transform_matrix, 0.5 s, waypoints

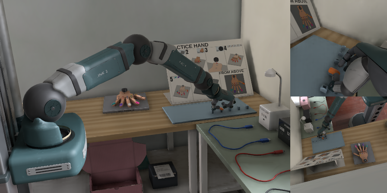R 745 405 26, 5 44 -89, 100 -2 4, 11, tips 18 29 106, 18 65 107, 6 43 74. Base. Camera 190 -939 591, 15 93 -32, 98 -18 -6
matrix: 0.001 0.999 0.046 0.745 0.896 -0.022 0.445 0.405 0.445 0.041 -0.895 0.026; gripper: 0.011; thumb: 0.018 0.029 0.106; index: 0.018 0.065 0.107; middle: 0.006 0.043 0.074
base: 0.000 0.000 0.000

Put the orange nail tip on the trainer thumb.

matrix: 0.001 0.999 0.049 0.745 0.890 -0.023 0.455 0.418 0.455 0.043 -0.889 0.018; thumb: 0.018 0.028 0.106; middle: 0.006 0.044 0.074
